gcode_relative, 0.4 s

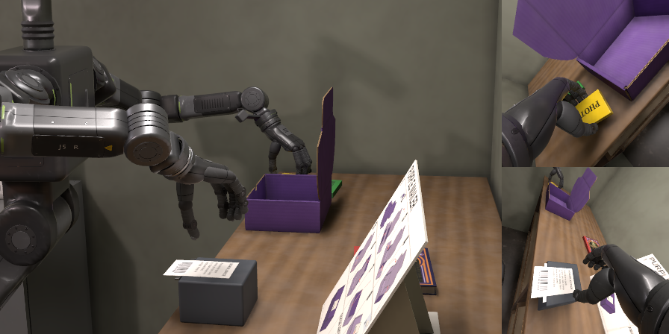R 377 -361 1017, 13 16 -98, 60 77 20, 60, tips 15 9 124, 21 84 125, 4 84 126, -12 85 122, -28 87 109. L 501 433 900, 0 0 -100, -88 47 0, 53, tips 15 -8 124, 21 -76 126, 4 -76 125, -13 -76 121, -28 -90 109. Base. Camera 513 -1616 1398, -5 97 -22, 100 5 -2

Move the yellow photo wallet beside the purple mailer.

T1 G91 G1 X0.0 Y0.0 Z0.0 A0.0 B0.0 C0.0 S60.6
T2 G91 G1 X0.4 Y0.3 Z-26.9 A-0.2 B0.2 C0.5 S38.5
